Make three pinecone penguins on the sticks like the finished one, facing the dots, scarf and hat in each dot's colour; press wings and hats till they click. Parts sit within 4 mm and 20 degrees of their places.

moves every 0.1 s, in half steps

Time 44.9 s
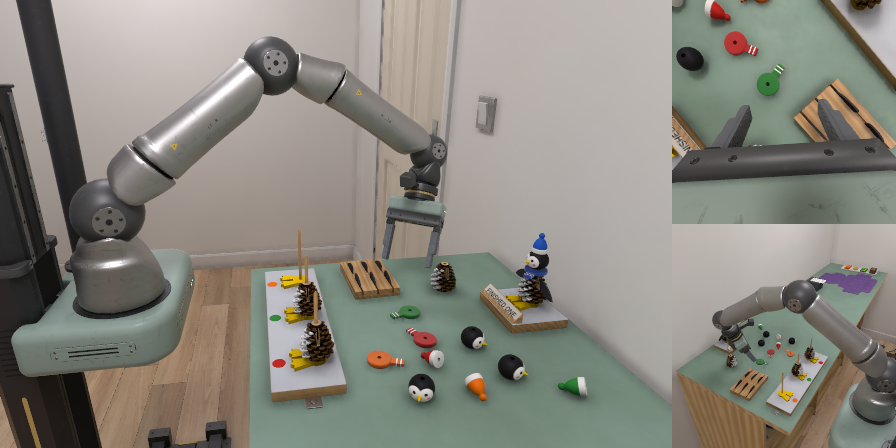C520 R540598460481589458408499539080e472504465

R597500546499460498500
R585502542499472498500
R562502528
R536502517502496499500
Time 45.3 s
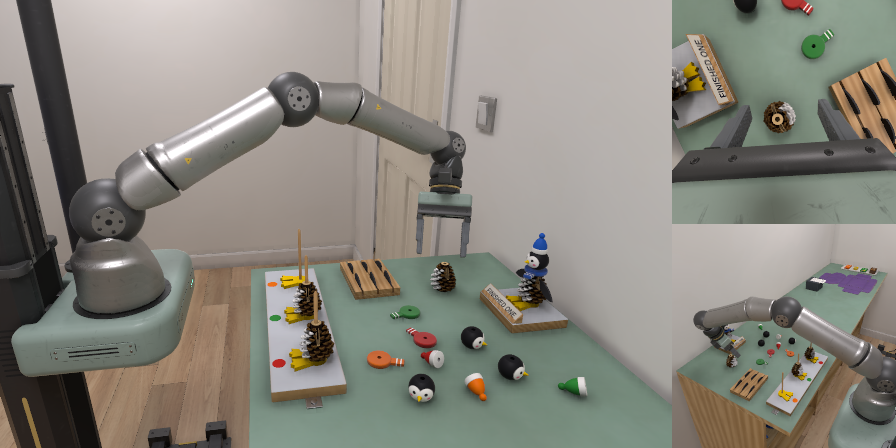C520 R558598469491589455402500518080e481519468

R517502508
hold
hold
R502532499
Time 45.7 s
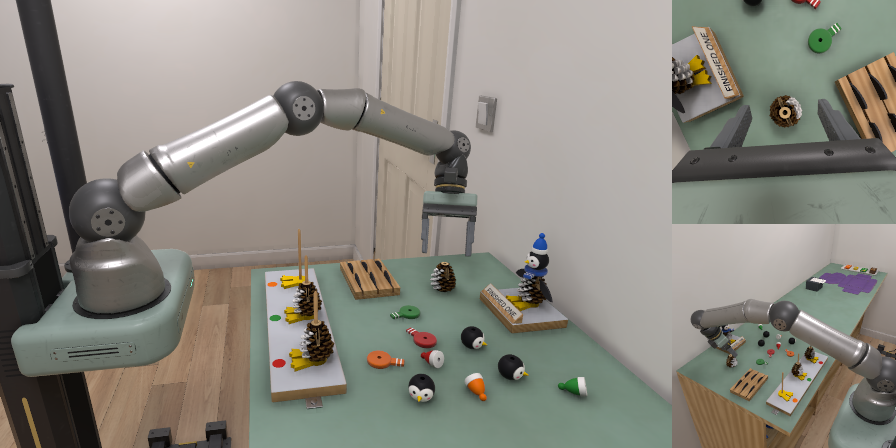C520 R560598470492589455402500517080e482522468

R502566499
R500574500
R499562498
R500548500
